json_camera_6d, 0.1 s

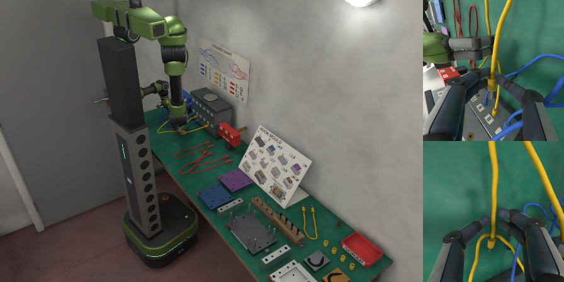R -254 -70 2306, -32 63 71, -50 -75 44, 13, tips 0 -15 145, 12 16 146, -12 14 147. L -264 -170 2350, 48 88 -4, -40 26 88, 7, tips 0 12 144, 12 -11 147, -12 -14 147. Base. Camera 2150, -1 -82 -57
{"right": {"position": [-0.254, -0.070, 2.306], "rotation": [-0.806, 0.217, -0.550, -0.498, -0.750, 0.435], "gripper": 0.013, "thumb": [0.000, -0.015, 0.145], "index": [0.012, 0.016, 0.146], "middle": [-0.012, 0.014, 0.147]}, "left": {"position": [-0.264, -0.170, 2.350], "rotation": [-0.779, 0.406, -0.477, -0.401, 0.263, 0.878], "gripper": 0.007, "thumb": [0.000, 0.012, 0.144], "index": [0.012, -0.011, 0.147], "middle": [-0.012, -0.014, 0.147]}, "base": [0.000, 0.000, 0.000]}

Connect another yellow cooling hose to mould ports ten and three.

{"right": {"position": [-0.254, -0.070, 2.306], "rotation": [-0.807, 0.217, -0.550, -0.498, -0.750, 0.435], "gripper": 0.004, "thumb": [0.000, -0.010, 0.145], "index": [0.012, 0.012, 0.146], "middle": [-0.012, 0.009, 0.147]}, "left": {"position": [-0.264, -0.170, 2.350], "rotation": [-0.779, 0.406, -0.477, -0.401, 0.263, 0.878], "gripper": 0.000, "thumb": [0.000, -0.009, 0.134], "index": [0.012, 0.007, 0.138], "middle": [-0.012, 0.005, 0.139]}, "base": [0.000, 0.000, 0.000]}
